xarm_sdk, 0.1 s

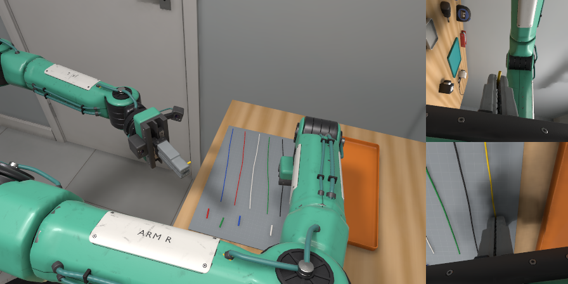R 446 -652 815, 1 0 -100, 22 -98 0, 1. L 292 -432 1014, -54 -84 0, 1 0 100, 3. Camera -70 -609 1506, 65 21 -73, 32 -95 1
right.set_servo_cartesian([445.9, -652.4, 815.1, -180.0, -0.4, 12.6])
right.set_gripper_position(6)
left.set_servo_cartesian([291.7, -432.4, 1014.3, 89.9, 0.7, -32.7])
left.set_gripper_position(25)

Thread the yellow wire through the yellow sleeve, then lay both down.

right.set_servo_cartesian([448.3, -649.9, 826.5, -179.9, 0.2, 11.6])
right.set_gripper_position(27)
left.set_servo_cartesian([291.8, -432.5, 1014.2, 89.9, 0.7, -32.7])
left.set_gripper_position(38)
